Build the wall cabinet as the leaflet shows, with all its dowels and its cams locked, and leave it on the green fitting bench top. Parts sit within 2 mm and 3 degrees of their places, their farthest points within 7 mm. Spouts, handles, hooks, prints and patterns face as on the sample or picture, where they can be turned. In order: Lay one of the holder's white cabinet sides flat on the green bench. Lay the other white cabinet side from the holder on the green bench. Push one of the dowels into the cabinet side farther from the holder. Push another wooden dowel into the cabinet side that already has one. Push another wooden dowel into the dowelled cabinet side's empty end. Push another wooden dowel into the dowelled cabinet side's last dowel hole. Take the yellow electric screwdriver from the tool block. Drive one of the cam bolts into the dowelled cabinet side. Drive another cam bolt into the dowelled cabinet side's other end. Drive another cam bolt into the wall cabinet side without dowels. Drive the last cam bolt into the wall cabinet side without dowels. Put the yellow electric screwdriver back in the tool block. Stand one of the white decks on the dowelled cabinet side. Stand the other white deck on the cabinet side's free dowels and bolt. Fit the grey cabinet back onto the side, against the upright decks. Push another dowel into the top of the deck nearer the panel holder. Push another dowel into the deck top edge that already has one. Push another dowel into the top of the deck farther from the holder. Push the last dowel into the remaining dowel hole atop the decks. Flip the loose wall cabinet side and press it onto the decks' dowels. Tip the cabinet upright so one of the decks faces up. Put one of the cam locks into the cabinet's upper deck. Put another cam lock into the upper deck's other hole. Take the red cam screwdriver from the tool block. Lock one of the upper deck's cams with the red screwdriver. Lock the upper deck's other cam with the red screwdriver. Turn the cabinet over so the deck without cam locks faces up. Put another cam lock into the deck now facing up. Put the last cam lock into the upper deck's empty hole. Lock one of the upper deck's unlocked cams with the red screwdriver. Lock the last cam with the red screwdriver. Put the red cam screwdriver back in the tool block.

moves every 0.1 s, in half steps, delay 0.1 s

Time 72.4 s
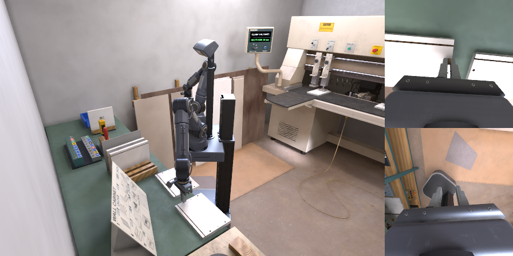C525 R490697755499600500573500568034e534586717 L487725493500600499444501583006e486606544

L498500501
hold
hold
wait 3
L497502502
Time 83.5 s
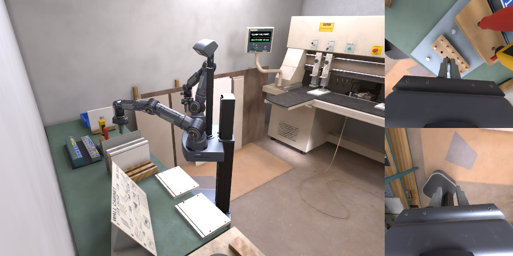C525 R490697755500600500573500568034e534586717 L362702655496600495403497523006e433632620

L484396411481510514500
L493400413481508512500
L497400408480508513500
L504404408480506510500
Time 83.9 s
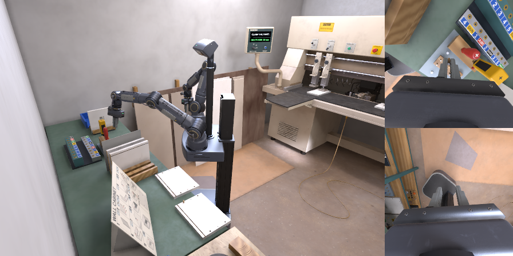C525 R490697755500600500573500568034e534586717 L358676634483597482406489532006e439618612

L511406408481504507500
L517404402481504507500
L523408401481504507500
L528414402483502506500
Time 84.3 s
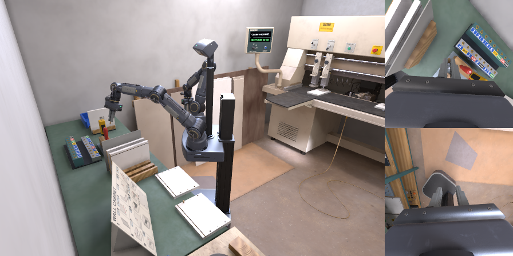C525 R490697755500600500573500568034e534586717 L360656613475592469408488538006e448606604

L534418403484500505500
L539420400483498503500
L547426402485498502500
L552428399486498500500
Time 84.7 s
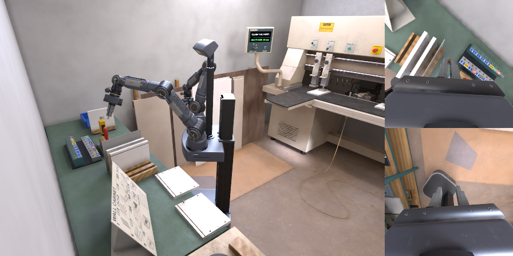C525 R490697754500600500573500568034e534586717 L367638591471586459409488540006e459597595

L558434400487498499500
L562440400487496499500
L568446401487496499500
L572452401489496497500
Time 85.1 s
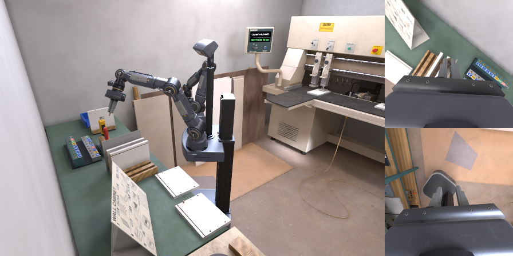C525 R490697754500600500573500568034e534586717 L380623568471582450408492540006e472590586

L577458405492496495500
L582466404493496493500
L587474405493496493500
L589480409495496492500
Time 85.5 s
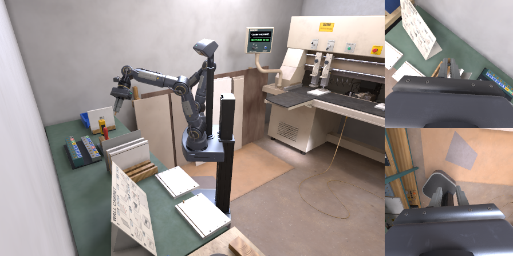C525 R490697755500600500573500568034e534586717 L397614546475579444407497538006e487586578

L593488411497496492500
L595496415497496492500
L600506414499496491500
L599514421503496489500
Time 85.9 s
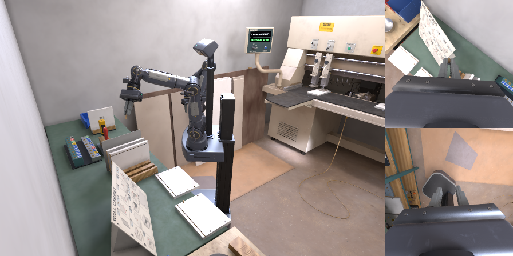C525 R490697755500600500573500568034e534586717 L417611526481579442406504535006e503586571

L603522424504498488500
L604530428504498488500
L602540434504500488500
L601548439506500487500
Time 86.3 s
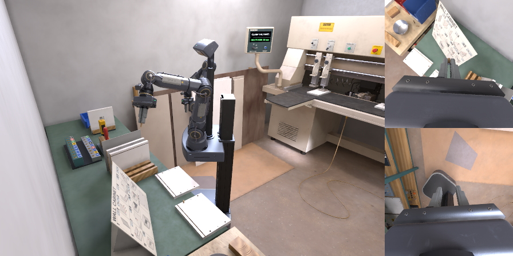C525 R490697754500600500573500568034e534586717 L440616508489582443406510534006e517587568

L602558444510502486500
L600566449511504488500
L598574457513504487500
L595582467513506487500
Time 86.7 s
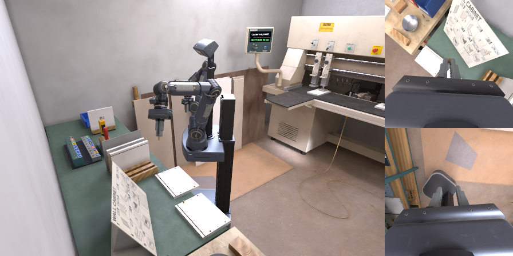C525 R490697755500600500573500568034e534586717 L463628495495586449408516536006e529589569

L590590474516508488500
L584598480517510489500
L578604489519512488500
L572608498519514488500e516512488
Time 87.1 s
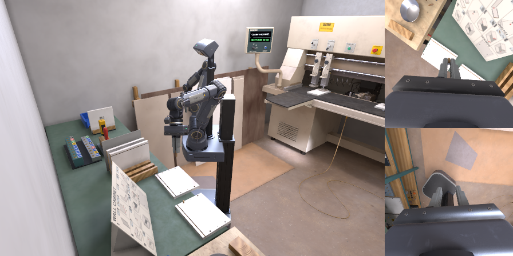C525 R490697755500600500573500568034e534586717 L483648489500592460412520544006e535591570

L566614508520518490500
L560618517522520493500
L550618528522520493500e526524470
L541618536521522496500
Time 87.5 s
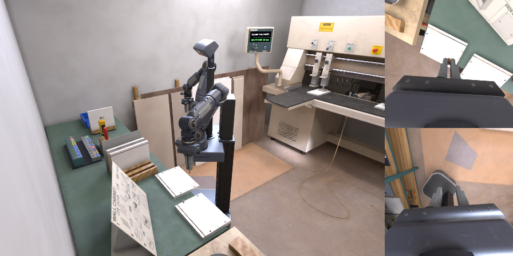C525 R490697754499600500573500568034e534586717 L498673489503597474420518558006e538594567

L530618545522526498500
L523616552522526498500
L516612556521526499500
L511602555519524500500
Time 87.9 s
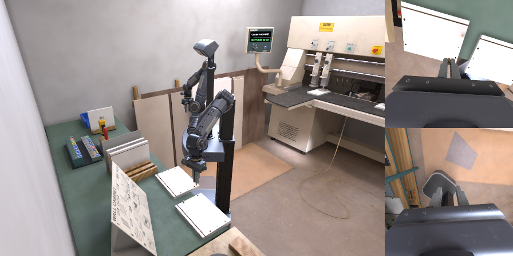C525 R490697755499600500573500568034e534586717 L505699498501599490433508573006e545602558

L504576537513518501500
L500550519
L500524507502502499500
L498506504
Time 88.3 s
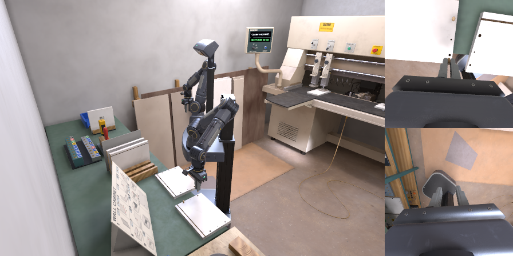C525 R490697754500600500573500568034e534586717 L507717506500600500443500582006e550611551

hold
L498498501
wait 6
L497498502
hold
hold
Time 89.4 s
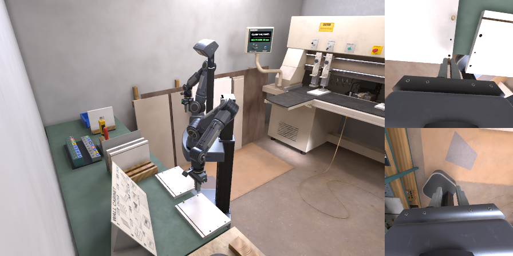C525 R490697755500600500573500568034e534586717 L507718506500600500443500582006e550611550

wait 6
L499500503
L499506503
L498510504
L497510502
L498510504
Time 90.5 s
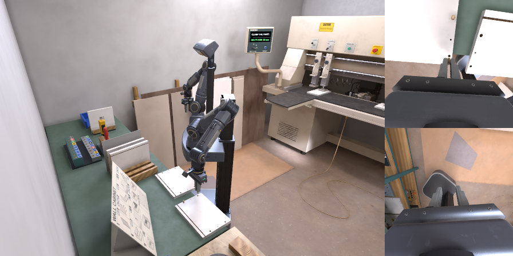C525 R490697755500600500573500568034e534586717 L507719506500600500443500582006e550612550

L499512503
L498510501
L498510501
L497510502
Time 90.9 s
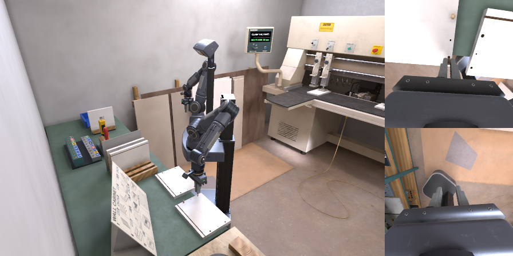C525 R490697755500600500573500568034e534586717 L507721506500600500443500582006e550613548

L498510504
L498510501
L498510501
L499510503
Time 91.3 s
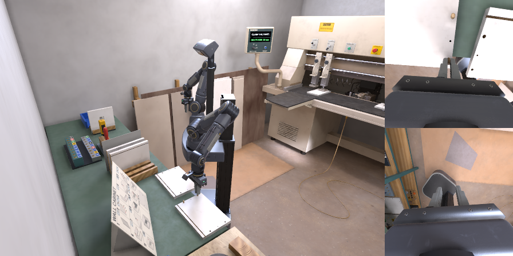C525 R490697755500600500573500568034e534586717 L507724506500600500443500582006e550614547

L498510501
hold
L498500501
hold
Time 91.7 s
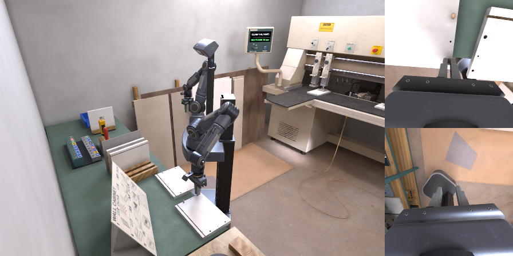C525 R490697755500600500573500568034e534586717 L507725506501600500443500582006e550615546

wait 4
L498502501
L499504503500500500510
hold
hold
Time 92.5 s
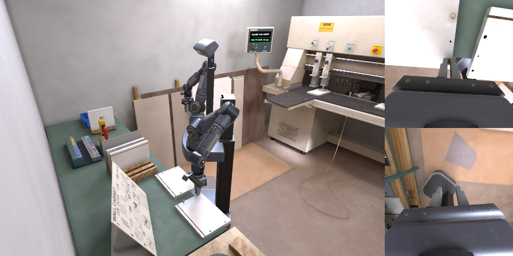C525 R490697755500600500573500568034e534586717 L507725506500600500443500582007e550615546

hold
L497496502
L497488502
L498482501
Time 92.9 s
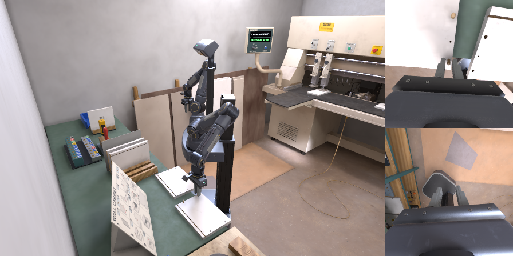C525 R490697754500600500573500568034e534586717 L507725506500600500443500582016e550615546

L499478503
L499480503
L498488501
L498496501
